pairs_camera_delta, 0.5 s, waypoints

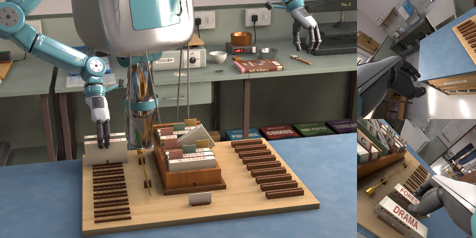R -221 69 1521, 3 93 36, 17 35 -92, 18, tips 15 30 125, 21 63 126, 4 63 126. L 434 -243 1757, 3 94 35, -63 -26 73, 29, tips 15 -25 124, 21 -69 125, 4 -69 125. Base. Camera 690, -3 -93 -36

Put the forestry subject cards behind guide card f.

R: position x=+0 y=+0 z=+0 grip=-18 thumb thumb_x=+5 thumb_y=+39 thumb_z=-19 index index_x=-1 index_y=-24 index_z=-11 middle middle_x=+1 middle_y=-15 middle_z=-7 | L: thumb thumb_x=+0 thumb_y=+0 thumb_z=+0 index index_x=+0 index_y=+0 index_z=+0 middle middle_x=+0 middle_y=+0 middle_z=+0 | base forward=+0 left=+0 turn_left=+0.0
